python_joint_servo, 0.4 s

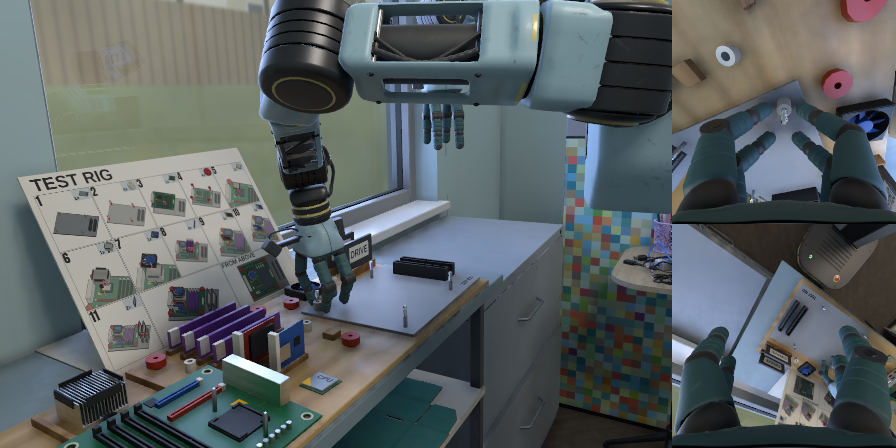R joints 141 42 -125 113 -56 80 114, 409 -161 266, 0 0 -100, -55 83 0, 112, tips 19 -66 131, 19 66 131, -19 66 131, -19 -66 131. L joints 99 27 -123 86 -71 58 26, 495 105 33, -6 -13 -99, 91 -41 0, 24, tips 19 20 130, 19 -20 130, -19 -17 130, -19 17 130. Torso joints 675. Base. Camera -5 783 342, 56 -80 -22, -82 -56 -5
right.servo_j([2.457, 0.731, -2.176, 1.979, -0.975, 1.398, 1.984])
right.gripper.move(0.112)
right.move_thumb(0.019, -0.066, 0.131)
right.move_index(0.019, 0.066, 0.131)
right.move_middle(-0.019, 0.066, 0.131)
right.move_ring(-0.019, -0.066, 0.131)
left.servo_j([1.735, 0.466, -2.147, 1.510, -1.231, 1.018, 0.462])
left.gripper.move(0.024)
left.move_thumb(0.019, 0.020, 0.130)
left.move_index(0.019, -0.020, 0.130)
left.move_middle(-0.019, -0.017, 0.130)
left.move_ring(-0.019, 0.017, 0.130)
torso.move(0.675)
base.move(0.000, 0.000, 0.000)

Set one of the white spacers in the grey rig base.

right.servo_j([2.463, 0.745, -2.180, 1.985, -0.979, 1.404, 1.978])
left.servo_j([1.745, 0.472, -2.144, 1.518, -1.227, 1.025, 0.463])
left.gripper.move(0.021)
left.move_thumb(0.019, 0.020, 0.131)
left.move_index(0.019, -0.020, 0.131)
left.move_middle(-0.019, -0.020, 0.131)
left.move_ring(-0.019, 0.019, 0.131)
